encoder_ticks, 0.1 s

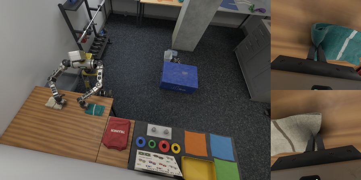R joints 59 43 -63 85 -122 94 43, 512 -287 844, 8 -15 -99, 14 98 -14, 9. L joints 77 8 -88 60 -112 84 44, 557 59 844, 13 12 -98, 14 98 14, 9. Torso joints 400. Base. Camera 1089 690 2361, -49 1 -87, -3 100 2
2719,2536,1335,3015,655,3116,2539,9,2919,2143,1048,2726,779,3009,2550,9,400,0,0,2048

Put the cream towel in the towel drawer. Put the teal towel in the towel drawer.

2717,2534,1333,3010,654,3114,2537,5,2915,2143,1045,2720,777,3005,2547,5,400,0,0,2048
